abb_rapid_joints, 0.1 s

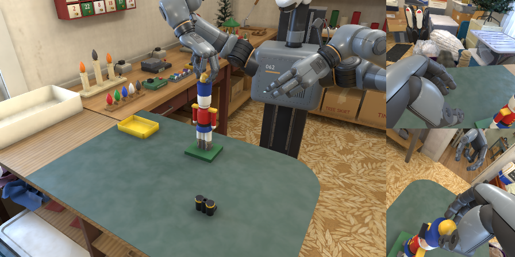R joints 135 92 -105 104 148 -76 -39, 483 -208 295, -1 0 -100, 23 97 0, 29, tips 17 25 124, 26 71 125, 6 69 125, -14 43 56. L joints 72 73 -37 108 -81 60 -115, 507 20 303, -7 -70 -71, -99 10 -1, 36, tips 17 -21 124, 26 -73 125, 6 -73 125, -13 -40 67. Torso joints 486. Camera 1259 127 604, -77 -38 -51, -43 90 -1
T_ROB_R: MoveAbsJ [135.1,91.5,-104.8,103.9,147.8,-76.0,-38.6], vmax, fine, tool0;
T_ROB_R: g_MoveTo 29.1;
T_ROB_R: Set_thumb [16.6,24.7,123.8];
T_ROB_R: Set_index [25.7,71.4,125.0];
T_ROB_R: Set_middle [5.6,69.3,124.7];
T_ROB_R: Set_ring [-13.6,42.7,56.0];
T_ROB_L: MoveAbsJ [72.0,72.9,-37.0,107.7,-81.4,59.9,-115.3], vmax, fine, tool0;
T_ROB_L: g_MoveTo 35.8;
T_ROB_L: Set_thumb [17.1,-20.6,123.7];
T_ROB_L: Set_index [25.9,-72.8,124.6];
T_ROB_L: Set_middle [5.6,-72.9,124.6];
T_ROB_L: Set_ring [-13.1,-40.1,66.8];
Set_torso [486.5];

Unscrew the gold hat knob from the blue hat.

T_ROB_R: MoveAbsJ [140.3,98.6,-106.9,117.4,129.9,-66.8,-4.5], vmax, fine, tool0;
T_ROB_R: g_MoveTo 33.6;
T_ROB_R: Set_thumb [16.5,21.9,123.8];
T_ROB_R: Set_index [25.6,72.6,124.9];
T_ROB_R: Set_middle [5.6,71.8,124.7];
T_ROB_R: Set_ring [-13.5,42.2,58.0];
T_ROB_L: MoveAbsJ [71.9,73.0,-37.0,107.7,-81.3,59.8,-115.4], vmax, fine, tool0;
T_ROB_L: Set_thumb [17.1,-20.8,123.7];
T_ROB_L: Set_index [26.0,-72.8,124.6];
T_ROB_L: Set_middle [5.6,-72.9,124.7];
T_ROB_L: Set_ring [-12.9,-40.1,66.7];
